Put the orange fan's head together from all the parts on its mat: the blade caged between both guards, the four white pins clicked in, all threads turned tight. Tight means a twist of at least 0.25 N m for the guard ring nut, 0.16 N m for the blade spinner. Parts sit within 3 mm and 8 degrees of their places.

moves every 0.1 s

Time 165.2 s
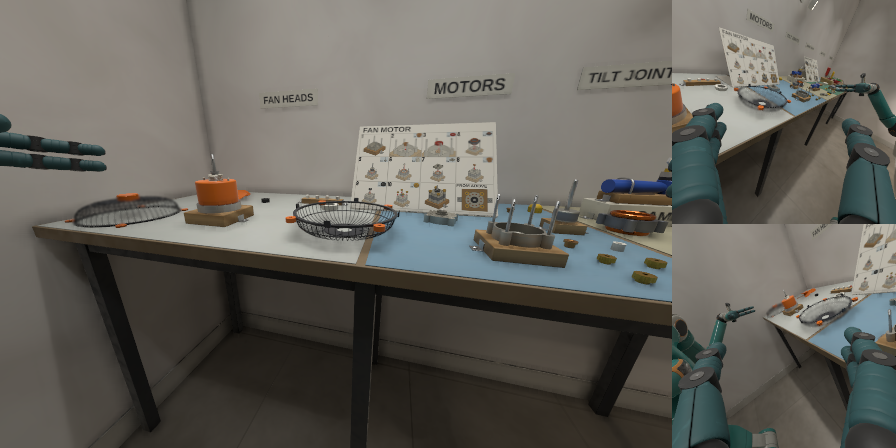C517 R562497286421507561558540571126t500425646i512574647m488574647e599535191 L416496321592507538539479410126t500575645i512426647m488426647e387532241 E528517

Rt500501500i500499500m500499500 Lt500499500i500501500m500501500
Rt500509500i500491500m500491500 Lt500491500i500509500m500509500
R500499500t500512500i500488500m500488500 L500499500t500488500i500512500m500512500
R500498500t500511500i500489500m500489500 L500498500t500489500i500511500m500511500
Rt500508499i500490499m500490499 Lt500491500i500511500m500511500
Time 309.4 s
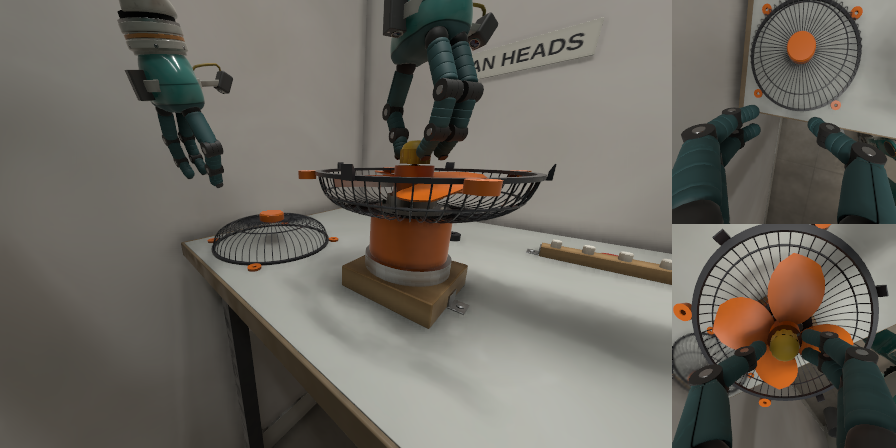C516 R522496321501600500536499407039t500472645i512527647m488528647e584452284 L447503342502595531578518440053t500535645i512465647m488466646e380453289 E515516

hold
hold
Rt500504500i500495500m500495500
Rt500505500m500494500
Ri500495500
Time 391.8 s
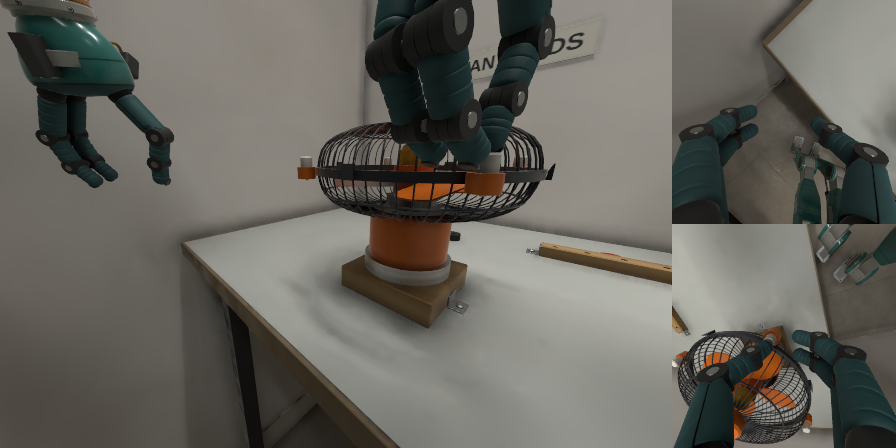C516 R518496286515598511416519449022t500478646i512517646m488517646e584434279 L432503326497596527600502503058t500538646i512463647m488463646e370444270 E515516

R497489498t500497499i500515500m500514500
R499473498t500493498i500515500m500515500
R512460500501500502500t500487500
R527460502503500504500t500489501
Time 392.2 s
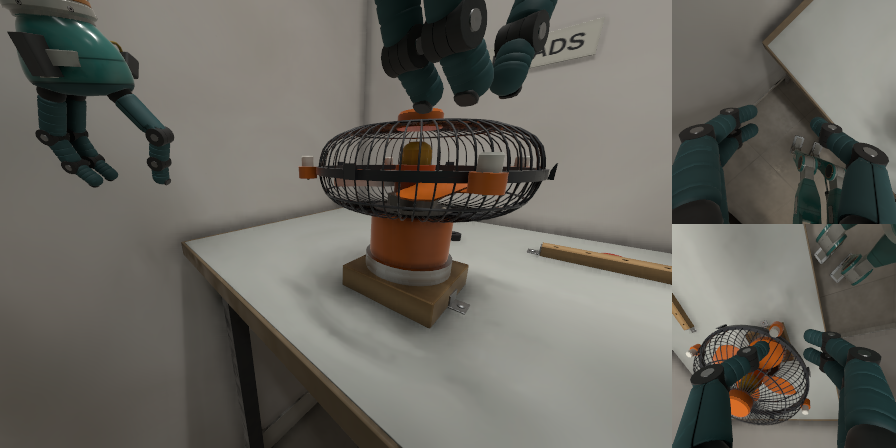C516 R520486286514598511416517449041t500473644i512531647m488531647e586430276 L432503326498596527600502503058t500538646i512463647m488463646e371444270 E515516

R545474504505499506500t500493501
R558490505506499506500e563509458
R564501506506499505500e562514450
R564504505505499503500
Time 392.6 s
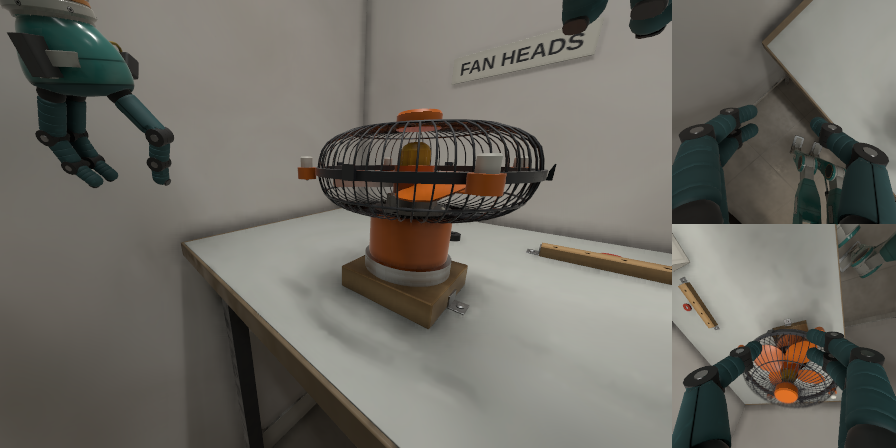C516 R542480289505598519415514449049t500467645i512533647m488533646e610433259 L432503326497596527600502503058t500538646i512463647m488463646e370444270 E515516

R564505506504500500500
R563506506503501499500
R561507506502501498500
R556507505502500497500
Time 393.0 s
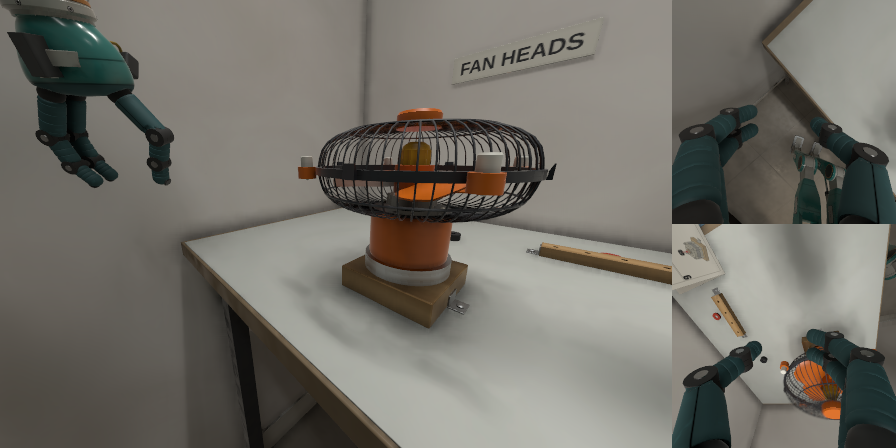C516 R569482292505597524415516450049t500467645i512533647m488533646e627440237 L432503326498596527600502503058t500538646i512463647m488463646e371444270 E515516

R543505504
R528503503501500498500
R513502502501500499500
hold
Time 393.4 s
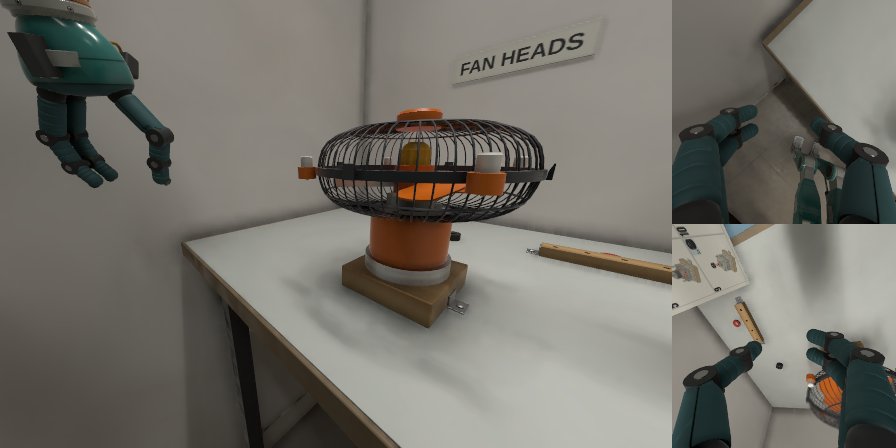C516 R582484293507596525416519450049t500467645i512533647m488533646e631442227 L432503326497596527600502503058t500538646i512463647m488463646e371444270 E515516

R500500500
hold
hold
hold
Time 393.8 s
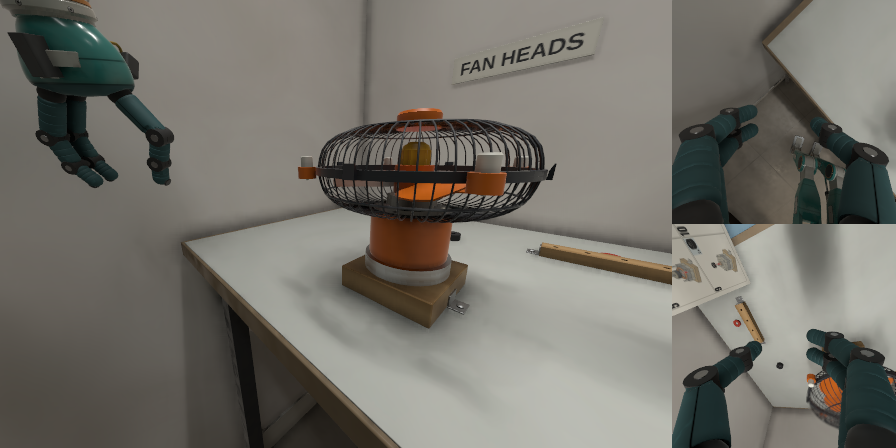C516 R582484293507596526416519450049t500467645i512533647m488533646e631442227 L432503326497596527600502503058t500538646i512463647m488463646e371444270 E515516

hold
hold
hold
hold
